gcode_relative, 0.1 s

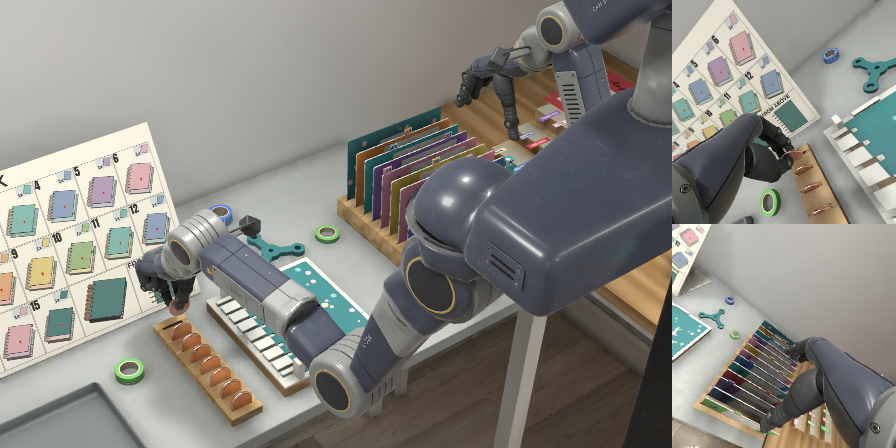R 482 -220 1127, 0 0 -100, 100 0 0, 96, tips 15 -12 123, 21 106 124, 4 106 125, -13 107 122, -28 104 102. L 626 272 882, 0 0 -100, -100 1 0, 0, tips 15 -39 123, 24 -54 125, 5 -55 125, -10 -41 58, -22 -40 52. Base. Camera -526 851 2049, 62 -48 -62, -59 -81 3

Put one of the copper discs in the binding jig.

T2 G91 G1 X-20.4 Y-6.2 Z0.7 A0.0 B0.0 C0.0 S0.0
